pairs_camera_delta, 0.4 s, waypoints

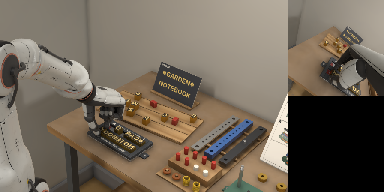R -135 101 1432, 1 83 55, 60 -45 66, 9, tips 23 45 176, 22 87 179, 9 64 89, -14 61 79, -31 59 72. Base. Camera 870, 3 -86 -52

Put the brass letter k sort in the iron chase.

position x=+1 y=-12 z=-8 rotation rx=-0.2 ry=-0.1 rz=-0.2 grip=+10 thumb thumb_x=-1 thumb_y=-8 thumb_z=+0 index index_x=-1 index_y=+8 index_z=-1 middle middle_x=+0 middle_y=+0 middle_z=+3 ring ring_x=+0 ring_y=-1 ring_z=+2 little little_x=+0 little_y=-1 little_z=+2 | base forward=+0 left=+0 turn_left=+0.0
